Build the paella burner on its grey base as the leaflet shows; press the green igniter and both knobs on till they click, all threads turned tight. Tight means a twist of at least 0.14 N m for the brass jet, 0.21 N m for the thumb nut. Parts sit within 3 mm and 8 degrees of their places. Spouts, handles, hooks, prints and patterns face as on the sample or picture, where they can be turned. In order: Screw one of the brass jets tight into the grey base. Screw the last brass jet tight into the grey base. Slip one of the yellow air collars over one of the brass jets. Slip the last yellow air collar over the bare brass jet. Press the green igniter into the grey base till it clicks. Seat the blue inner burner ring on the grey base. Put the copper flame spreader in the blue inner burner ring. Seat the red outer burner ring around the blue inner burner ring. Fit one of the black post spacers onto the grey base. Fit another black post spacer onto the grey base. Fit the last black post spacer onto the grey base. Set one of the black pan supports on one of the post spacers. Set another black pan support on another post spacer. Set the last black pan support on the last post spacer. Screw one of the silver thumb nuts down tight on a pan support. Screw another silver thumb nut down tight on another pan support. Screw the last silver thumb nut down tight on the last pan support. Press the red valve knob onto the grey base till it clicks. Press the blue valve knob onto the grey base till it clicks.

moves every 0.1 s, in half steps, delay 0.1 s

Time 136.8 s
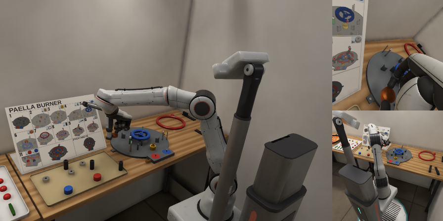C523 R456664543500600501531499595018t524539654i524593656m509564589r486561579l469560572e549586485

R574498580502496500500
R573498578502496500500
R574496580502496500500
R571496578502496500500
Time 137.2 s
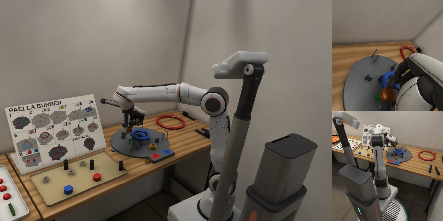C523 R474664562500600501526499596018t524539654i524593656m509564589r486561579l469560572e564581487

R569500574502496500500
R558516561
R540528543502498500500
R520532522
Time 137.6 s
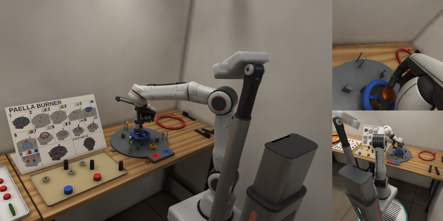C523 R485666574500600501524499597018t524539654i524593656m509564589r486561579l469560572e569580487

R507526507
R502514500
hold
hold
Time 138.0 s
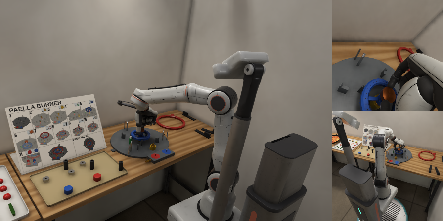C523 R487671576500600501524499597018t524539654i524593656m509564589r486561579l469560572e568580488

R502502498504500498500
R502504498506500497500
R500508498504500498500
R500508500502500498500
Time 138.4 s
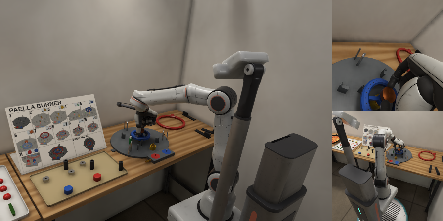C523 R487672576501600504524496597018t524539654i524593656m509564589r486561579l469560572e568580488

R502510500
R502510500
R502510500
R502506500
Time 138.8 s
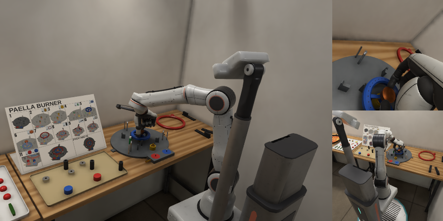C523 R487675576502600504523495597018t524539654i524592656m509564589r486561579l469560572e567581489

R502502500
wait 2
Rt501504499i501495498
R502498500t500500501i500499500
Rt500499500i500501500
Rt500498500i500502500
Rt500498499i500502499
Rt500497500i500503500
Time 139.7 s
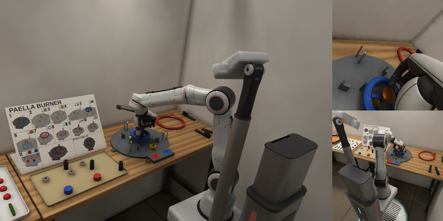C523 R487675576502600504523495597022t524536654i524595656m509564589r486561579l469560572e567581489

Rt499496500i499505500m500498506r500497504l501498504
Rt499498500m500497510r500498504l500498504
Rt500499500m500497511r500497509l501497508
R502492500m500500509r500499506l500499504
R502482500m500501506
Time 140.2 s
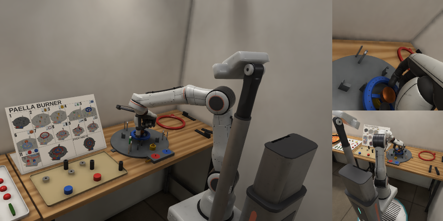C523 R487675576502600504523495597026t523533654i523600656m509561598r486559585l469557577e567581489

R506464503500502502500m500501504r500500503l501500502
R511446509500504502500r500500503l501500502
R524444526500510500500r500500503l501500502
R543458548500518500500m500500501r500500503l500500502
